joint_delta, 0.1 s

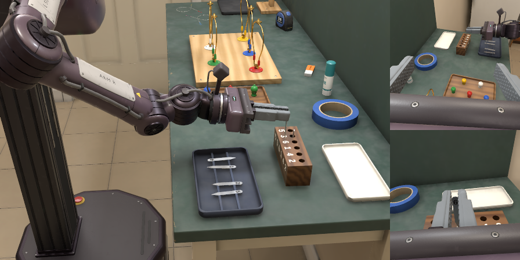R joints -7 83 -43 116 46 -21 -114, 533 -381 124, 99 -3 -14, -3 -100 0, 8. L joints 32 50 -10 118 -64 18 -120, 480 83 314, 25 -92 -29, -97 -24 -9, 110. Torso joints 711. Camera 308 -1204 615, 4 84 -53, 100 -6 -2

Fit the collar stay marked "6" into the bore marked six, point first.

R509491505492484501502498 L500500500499500500500500
